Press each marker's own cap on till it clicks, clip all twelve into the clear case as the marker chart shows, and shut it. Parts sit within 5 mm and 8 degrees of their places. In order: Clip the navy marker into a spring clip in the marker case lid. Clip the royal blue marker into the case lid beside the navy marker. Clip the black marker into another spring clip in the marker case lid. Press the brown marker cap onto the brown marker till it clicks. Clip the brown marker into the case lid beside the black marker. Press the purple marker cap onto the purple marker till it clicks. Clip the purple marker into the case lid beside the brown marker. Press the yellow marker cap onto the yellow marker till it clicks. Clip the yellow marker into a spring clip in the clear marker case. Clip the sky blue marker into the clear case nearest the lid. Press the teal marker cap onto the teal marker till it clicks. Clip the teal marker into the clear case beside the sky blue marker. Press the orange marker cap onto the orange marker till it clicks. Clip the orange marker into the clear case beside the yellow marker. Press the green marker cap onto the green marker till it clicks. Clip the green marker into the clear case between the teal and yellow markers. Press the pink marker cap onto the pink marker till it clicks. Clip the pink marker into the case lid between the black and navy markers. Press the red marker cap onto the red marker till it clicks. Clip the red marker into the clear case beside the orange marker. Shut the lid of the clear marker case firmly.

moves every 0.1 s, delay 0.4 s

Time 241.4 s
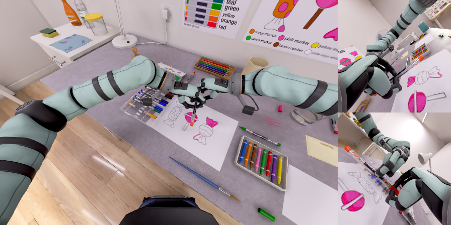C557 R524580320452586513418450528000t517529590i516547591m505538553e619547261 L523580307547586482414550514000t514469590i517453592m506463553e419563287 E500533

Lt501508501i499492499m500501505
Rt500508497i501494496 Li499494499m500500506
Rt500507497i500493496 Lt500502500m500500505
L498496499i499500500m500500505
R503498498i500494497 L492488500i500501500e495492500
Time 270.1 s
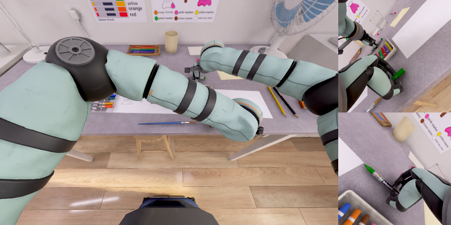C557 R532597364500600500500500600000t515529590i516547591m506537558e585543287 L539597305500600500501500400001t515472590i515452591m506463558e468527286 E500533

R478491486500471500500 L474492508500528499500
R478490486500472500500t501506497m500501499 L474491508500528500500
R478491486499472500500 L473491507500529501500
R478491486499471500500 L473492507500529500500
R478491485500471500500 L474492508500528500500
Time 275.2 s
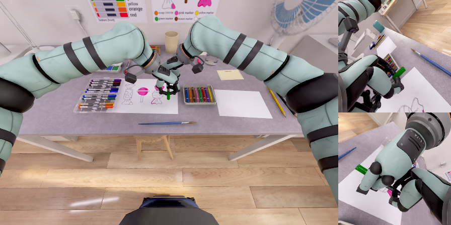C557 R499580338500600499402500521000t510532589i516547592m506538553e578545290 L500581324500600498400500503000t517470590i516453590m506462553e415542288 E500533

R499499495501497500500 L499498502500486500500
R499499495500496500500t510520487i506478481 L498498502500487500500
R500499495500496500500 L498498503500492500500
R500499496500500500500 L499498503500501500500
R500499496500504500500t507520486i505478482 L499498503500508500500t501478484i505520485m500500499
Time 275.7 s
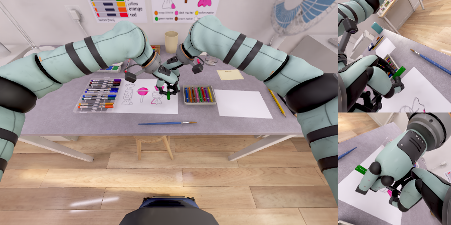C557 R499580338500600499402500520000t510532589i516547592m506538553e578545290 L500581324500600499400500502000t518470590i516453591m506462553e416542288 E500533

L499498503500506500500
R500499495501501500500 L499498502499502500500
hold
hold
R499499498500498500500 L498499500500495500500
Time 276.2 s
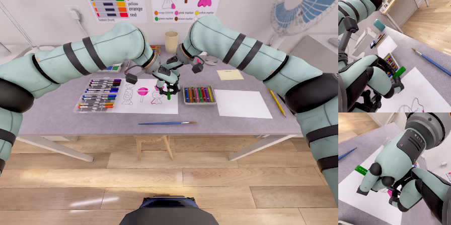C557 R499580338500600499402500520000t510532589i516547592m506538553e578545290 L500581324500600499400500501000t518470590i516453591m506462553e415542288 E500533

R499499500500495500500 L498499498500491500500
R500499501501494500500 L498498497500490500500
R501499502501495500500 L499498496500491500500
R501498501500497500500
L500499497t504479485i505521483
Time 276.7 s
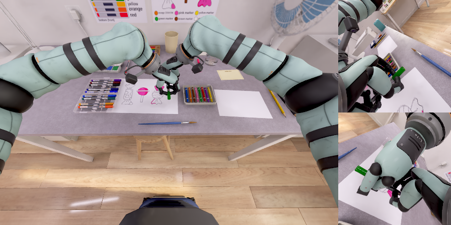C557 R499580338500600499402500519000t510532589i516547592m506538553e578545290 L500581324500600499400500497000t517470590i516453591m506462552e415542288 E500533

hold
hold
Rt504517489i503483487 Lt505480487i505520485
Rt502506497i501493497 Lt504484490i504517488
Rt500499500i500500501 Lt504488493i503514491
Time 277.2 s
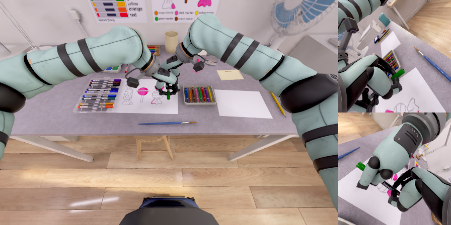C557 R499580339500600499401500513000t512532589i516547592m506538553e576546290 L499581323500600499401500488000t514469590i515453591m506462552e413541287 E500533

Rt500499500i500501500 Lt503490495i502512493
Rt500499499i500502499 Lt503491496i502510494
Rt500498499i500502499 L500498498500499500500t503491496i502509494
Rt500494500i499506499m500500501 Lt502492497i500508495
Rt501494501i499508500m500499505
Ri499506500m500500505 Lt503493497
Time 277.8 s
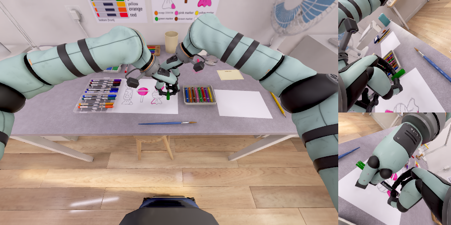C557 R499580339500600499401500513000t512530590i516548593m506538553e576546290 L499581323500600498401500488001t515471590i517453592m506462552e412541287 E500533

Rt502498501i499503500m500500505 Li500507496
R500497499m500500505 Li501506497
R502486501t501499500 L496498499
R505477504m499500503 L491498500
R515483514 L488499500t500493497
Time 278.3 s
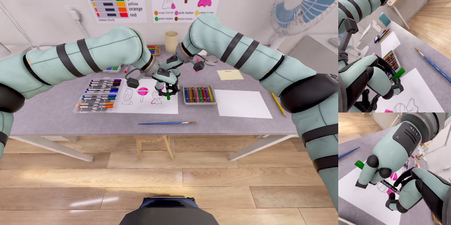C557 R499580339500600499401500513010t513524590i515556592m506537557e576546290 L499581323500600498401500487001t516472591i516453591m506462552e412540287 E500533

R523492522 L487499500500498501500
R517497516 L477500502500488501500e482494491
L467502502500477500500i501505497e471490483
L461502501500472500500
L461502501500471500500
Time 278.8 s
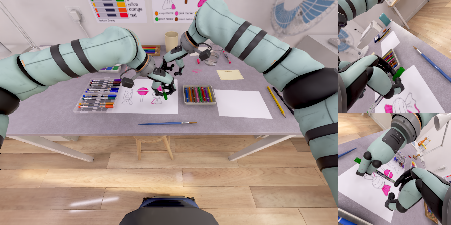C557 R502574343500600499401500513011t514523590i514556592m505537562e575543291 L496581323501600498401500487002t517472591i515453591m506462552e410541286 E500533

L462503502500471500500
L462503502500471501500
L462502502500471501500
L462502502500471500500
L462502502500471500500
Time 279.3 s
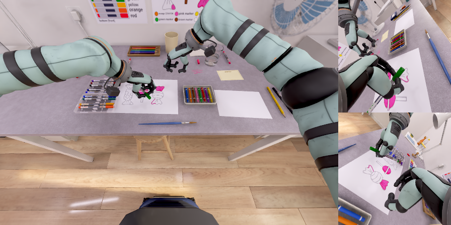C557 R506574347500600499401500513011t514523590i514556592m505537562e575543291 L478583325501600498414500448002t517472591i515453591m506462552e395536276 E500533

L463502502500471501500
R501499499 L463502502500471501500
L462503502500470500500
L462503501500470500500
L465502501500473501500
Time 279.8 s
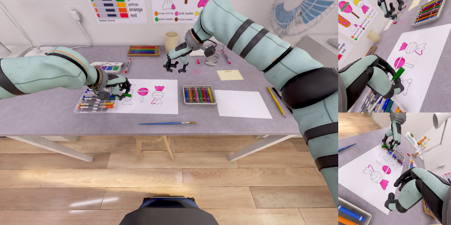C557 R506574347500600499401500513011t514523590i514556592m505537562e575543291 L455585327502600499460500408002t517472591i515453591m506462552e384532264 E500533

L479500501500484501500
hold
L501498499500499500500
hold
L501498499
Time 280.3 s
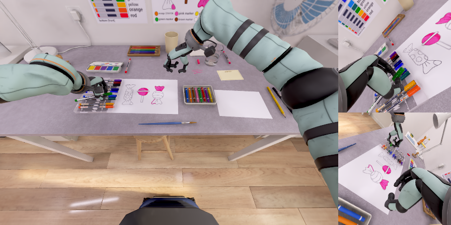C557 R506574348500600499401500513011t514523590i514556592m505537562e575543291 L435587328502600500511500401002t517472591i515453591m506462552e379530257 E500533

hold
hold
R502498499
L502498499
R502498498
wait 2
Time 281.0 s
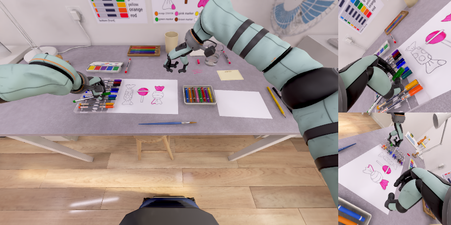C557 R506574348500600499401500513011t514523590i514556592m505537562e575543291 L434587328502600500513500401002t517472591i515453591m506462552e379530257 E500533

hold
L500501500499510505500
L500505501499519509500
L500512501500515507500
L501518500500507503500
L501515499500502501500e503505506
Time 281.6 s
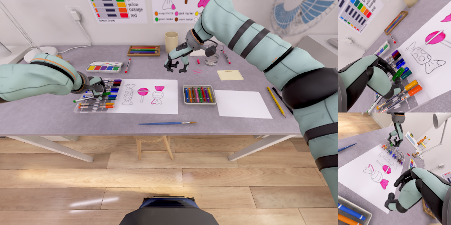C557 R507574347500600499401500513011t514523590i514556592m505537562e575543291 L434587328502600500513500401002t517472591i515453591m506462552e379530257 E500533

L500508499
L501502499
hold
hold
Lt501495498i501505497
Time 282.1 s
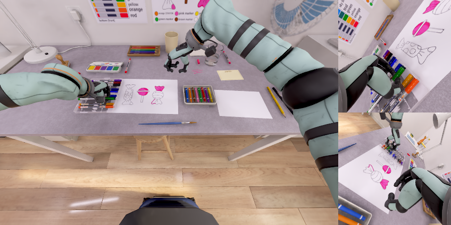C557 R507574347500600499401500513011t514523590i514556592m505537562e575543291 L434594329492600500493499400002t517472591i515453591m506462552e379533259 E500533

Lt500498499i500502499
Lt500501500i500499500
Lt500501500i500499500
Lt500502500i500498500
Lt500503500i500498500
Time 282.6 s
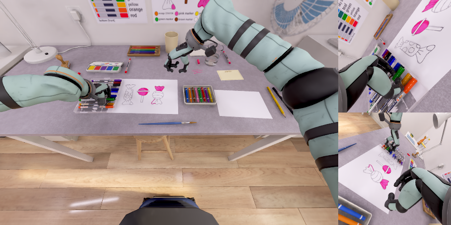C557 R507574347500600499401500513011t514523590i514556592m505537562e575543291 L434596329492600500493499400002t517472591i515453591m506462552e380533259 E500533

Li500497500
Lm500500501
L500498499t499499500i500498500m500501505
L498495498t498499500m500502506
L496492497m500501506
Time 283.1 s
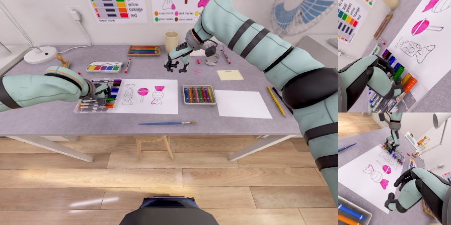C557 R507574347500600499401500513011t514523590i514556592m505537562e575543291 L434596329492600500493499400005t517474591i515450592m506462552e380533259 E500533

L491493496m499500505
L487496495m499500504
L484498494
L484498494
L484498494
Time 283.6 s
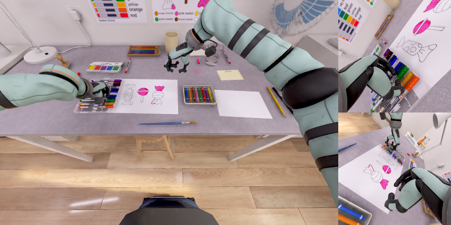C557 R507574347500600499401500513011t514523590i514556592m505537562e575543291 L432594328492600500493499400006t515475591i515448592m506464559e379532258 E500533

L486499494
L492501496
L497503498
L500504499
L501504499i499499500
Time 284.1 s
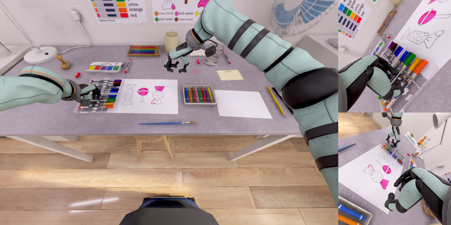C557 R507574347500600499401500513011t514523590i514556592m505537562e575543291 L424594326492600500493499400006t515475591i515447592m505464562e375530250 E500533

hold
L501499499
hold
Lt500499500
hold
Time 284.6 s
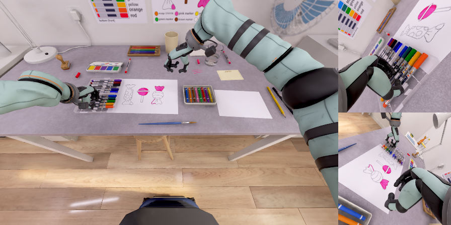C557 R507574347500600499401500513011t514523590i514556592m505537562e575543291 L422596325492600500493499400006t515475591i515447591m505464562e374531249 E500533

Rt500499502i499502503
Rt500492509i498510510 Li500500501
Rt500480514i498522513
Rt500473511i499525509
Rt499475505i500520503
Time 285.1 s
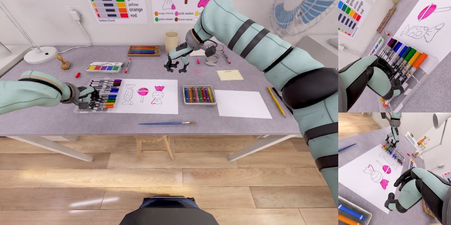C557 R507574348500600499401500513011t514523590i514556592m505537562e575543291 L422596325492600500493499400006t515474591i515447591m505464562e374531249 E500533

Ri501512499
Rt499492499
Rt499497499
hold
Rt500501500i500499500
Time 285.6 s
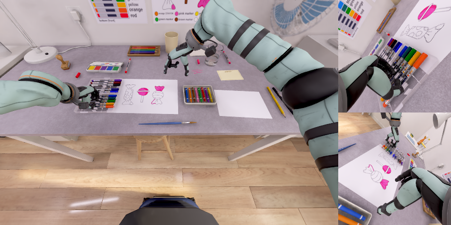C557 R507574348500600499401500513054t514494604i512585605m505537562e575543291 L422596325492600500493499400006t515474591i515447592m505464562e374531249 E500533

Rt500506501i500494501 L501495499
Rt500512501i500489501 L501488499
Rt500515501i500490500 L501483499
Rt500513500 L501481499
R508498501502508499500t500512500i500493499 L500485499
R518499505503521497500t500506500i500497500 Li500500499
R525499507504529496500t500505500i500496500e526488492 L501497499
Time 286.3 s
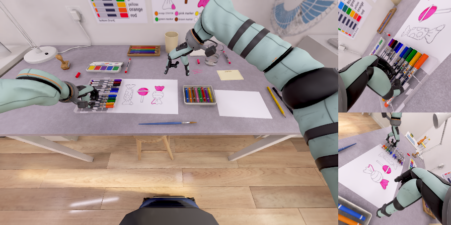C557 R507574347500600499401500513051t513495604i513580606m505537562e575543291 L422594325492600500493499400006t515474591i515447592m505464562e374530248 E500533

R527498507505530496500t500499500i500499500
R527498507504530496500t500503500i500496500
R526498507504530495500t500501500i500498500
R526498507504531495500t500502500i500498500
R525498508505531495500t500507499i500493499m501500499
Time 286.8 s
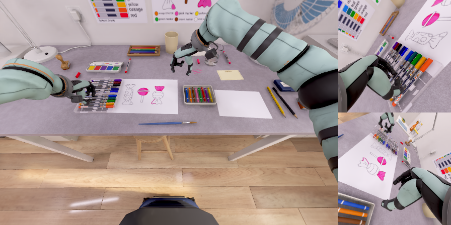C557 R513574350505600503408503539030t513511605i513570606m505537562e583540289 L422589325492600500493499400006t515474591i515447592m505464562e374528247 E500533

R526498508505531495500t500502500i500498500m501500500
R526498508504530495500t500499500i500501500
R526498508504530495500i500503500m500500501
R525498508504531495500
R518498505503523497500
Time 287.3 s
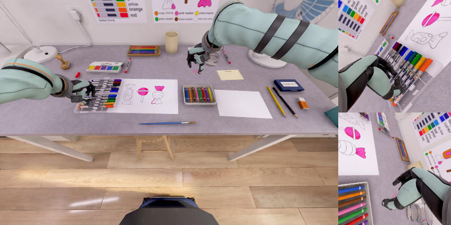C557 R528574355516599505446504584026t513513604i513566605m505537562e591532285 L422589325492600500493499400006t515474591i515447591m505464562e374528247 E500533

R508498502502510498500
hold
hold
hold
hold
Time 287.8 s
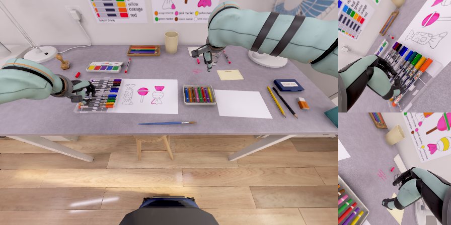C557 R541573359525597501496500600026t513513604i513567605m505537562e588527285 L422589325492600500493499400006t515474591i515447591m505464562e374528247 E500533

hold
R500499498
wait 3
B503500500
B513500500
B525500499
B535500499
B544500500
